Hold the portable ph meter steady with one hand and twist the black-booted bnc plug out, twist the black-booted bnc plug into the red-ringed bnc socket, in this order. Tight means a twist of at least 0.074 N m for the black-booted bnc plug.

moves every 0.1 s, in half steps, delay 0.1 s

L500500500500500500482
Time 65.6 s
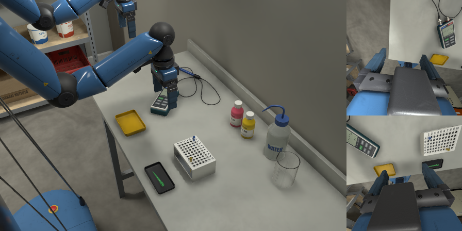C541 R491682477500600500546500411094e422644441 L451672575500600500546500411094e383637541

R497492510502494497500 L508494493497494498500
R497478528508486493500 L522484484491486491464
R495464548514476488500 L539474474487476483500
R493452564519468484500 L553466465481468479460
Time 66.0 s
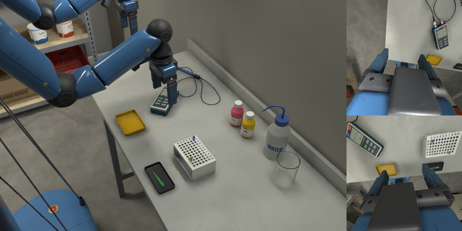C541 R490679481504600504552502415094e422644442 L455670573505600496552494415076e384637542

R490446572520464483500 L560462459478464476471
R488444573521462481500 L561460458479464475468
R488446573523462482500 L562460459479464475500
R487446575522462484500 L562458459477462473500
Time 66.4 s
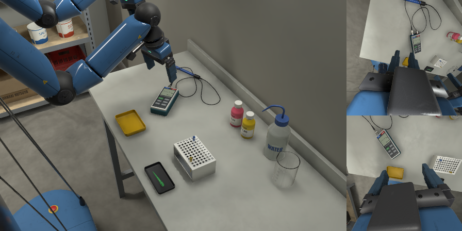C541 R488667497513597522574505433094e420645444 L468662564525596485570471434022e386635542

R490444575522464484500 L561458460477462473500
R487442575523464482500 L563460462478464476500
R488452563519468484500 L552466469481468479500
R491464546514476488500 L537474477486476482500
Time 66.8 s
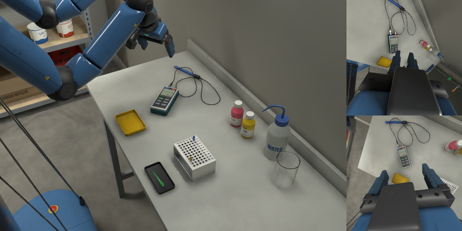C541 R485655513517589542590503457094e420643448 L482653556547586480577449462022e387635540

R496478526508486493500 L521484485493486490500
hold
L503498500498500499500
hold
